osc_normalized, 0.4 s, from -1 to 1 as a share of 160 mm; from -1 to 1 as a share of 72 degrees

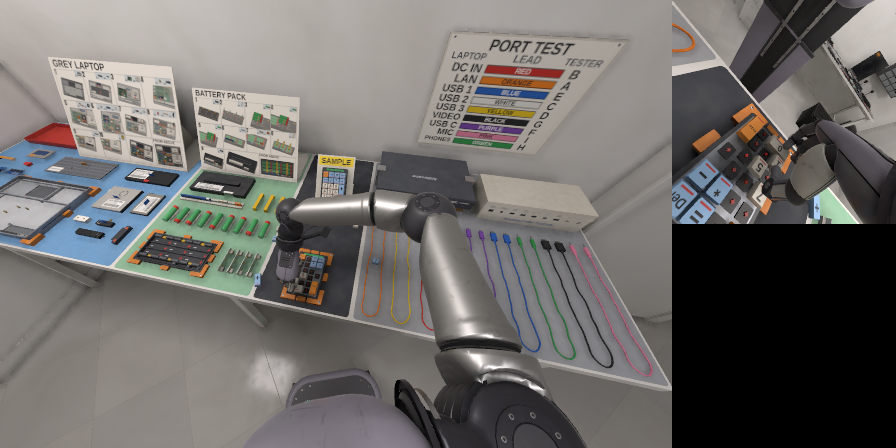R 396 61 34, 9 -3 -100, -94 34 -9, 17, tips 14 20 91, 13 63 96, 6 37 62, -8 34 55. Base. Head -8 52. Camera 126 -12 612, 61 -9 -79, -14 -99 0

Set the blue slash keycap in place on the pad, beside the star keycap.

[0.042, -0.231, 0.046, 0.014, 0.043, -0.014, 0.63, 0.000, 0.000, 0.000, 0.012, -0.051, -0.030, 0.000, 0.000, 0.000, 0.000, 0.000, 0.000, 0.000, 0.000, 0.000, 0.000, 0.000]
